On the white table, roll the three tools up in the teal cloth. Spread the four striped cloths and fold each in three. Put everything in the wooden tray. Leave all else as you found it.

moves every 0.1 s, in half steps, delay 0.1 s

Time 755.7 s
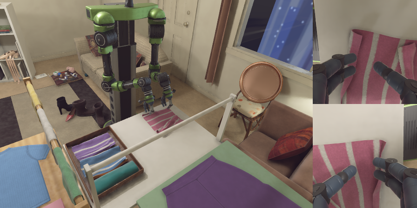C536 R498735542500600500445501584026t500478646i512521646m488521647e411711589 L533735562500600500562500421030t500524645i512477646m488477647e500711650

L525502464t500503500i500497500m500497500
L525502464499500498500t500504500i500496500m500496500
R497502500 L525502464t500504500i500496500m500496500
L524504466t500504500i500496500m500496500
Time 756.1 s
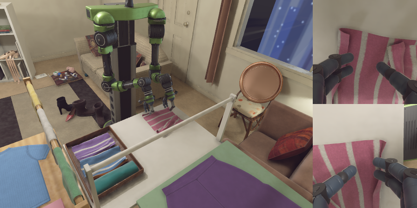C536 R498735542500600500445501584026t500478646i512521646m488521647e411711589 L537735556500600500562500421039t500529646i512473647m488473647e502710645

L524502469t500504500i500496500m500496500
L522504470t500504500i500496500m500496500
L520502471t500504500i500496500m500496500
L519504472499500498500t500504500i500496500m500496500
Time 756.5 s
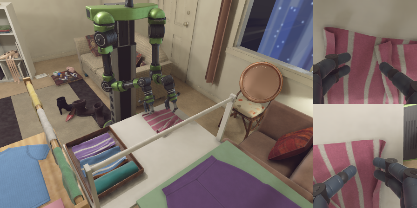C536 R498735542500600500445501584026t500478646i512521646m488521647e411711589 L541735552501600499562499421047t500533646i512469647m488469647e503710641

L517504474t500504500i500496500m500496500
L517504476t500504500i500496500m500496500
L515504478t500504500i500495500m500495500
L514504479t500504500
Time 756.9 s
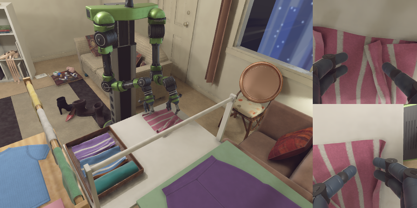C536 R498735542500600500445501584026t500478646i512521646m488521647e411711589 L544736547501600499562499421057t500538646i512464647m488464647e505709636

L511506481497500500500t500505500i500495500m500495500
L509506483
L509506485t500504500i500495500m500495500
L509506485t500504500i500496500m500496500
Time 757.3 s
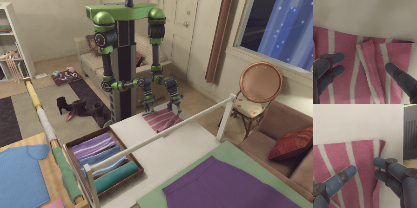C536 R498735542500600500445501584026t500478646i512521646m488521647e411711589 L547736545501600498562498421067t500543646i512459647m488459647e506708634

L507506489t500505500i500495500m500495500
L505506491
L502506493t500504500i500495500m500495500
L502508493499500498500t500504500i500496500m500496500
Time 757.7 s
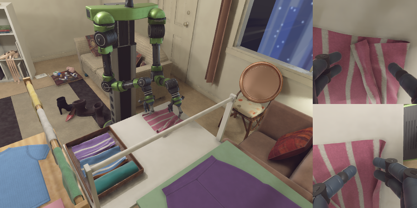C536 R498735542500600500445501584026t500478646i512521646m488521647e411711589 L548737543501600498562497421077t500548646i512454647m488454647e507708633

L499512496
L499516496i500498500m500498500
L499526498
L497534500
